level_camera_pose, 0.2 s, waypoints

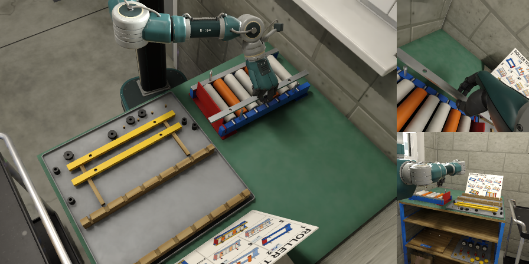R 247 873 669, 0 100 0, 54 0 -84, 13, tips 16 32 124, 24 61 125, 6 60 125, -10 42 56, -22 42 51. Base. Camera 1013, 5 86 51, 100 -5 0
R562718417500600500554500416013t500500500i500500500m500500500r500500500l500500500 B500500500

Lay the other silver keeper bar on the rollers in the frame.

R572722423500600501553500415001t501516494i499493498m499492497r500499501
